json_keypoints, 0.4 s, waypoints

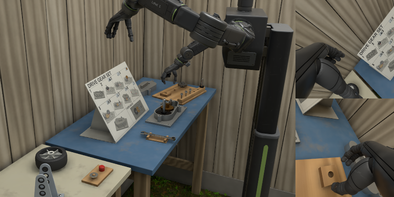R 421 -390 98, 1 1 -100, 94 35 2, 46, tips 13 10 104, 20 68 105, 5 68 105, -8 34 55, -18 33 50. L 512 319 504, 0 0 -100, -90 43 0, 81, tips 13 10 103, 18 -89 104, 3 -90 105, -11 -90 102, -24 -88 86. Base. Camera 133 1606 782, 19 -91 -37, -98 -21 2
{"right": {"points": [419.0, -390.8, 218.1, 389.9, -401.6, 97.6, 451.4, -378.6, 98.6], "thumb": [12.6, 10.0, 104.2], "index": [19.8, 68.2, 104.9], "middle": [4.9, 68.4, 105.2], "ring": [-8.1, 33.8, 55.0], "little": [-17.8, 33.1, 50.1]}, "left": {"points": [511.8, 319.2, 623.8, 466.4, 340.4, 503.7, 557.1, 297.0, 503.9], "thumb": [12.7, 10.3, 103.3], "index": [17.7, -89.1, 104.2], "middle": [3.3, -89.6, 105.2], "ring": [-10.5, -90.1, 102.1], "little": [-23.7, -87.9, 85.7]}, "base": [0.0, 0.0, 0.000]}

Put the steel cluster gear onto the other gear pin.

{"right": {"points": [361.8, -560.3, 186.2, 329.6, -564.6, 66.1, 394.7, -555.4, 66.3], "thumb": [12.7, 10.3, 104.2], "index": [19.8, 67.9, 105.0], "middle": [4.8, 67.9, 105.1], "ring": [-8.1, 33.8, 54.7], "little": [-17.7, 33.1, 50.1]}, "left": {"points": [511.9, 318.7, 623.9, 466.3, 340.0, 503.9, 557.1, 296.6, 504.0]}, "base": [-0.1, 0.0, 0.000]}
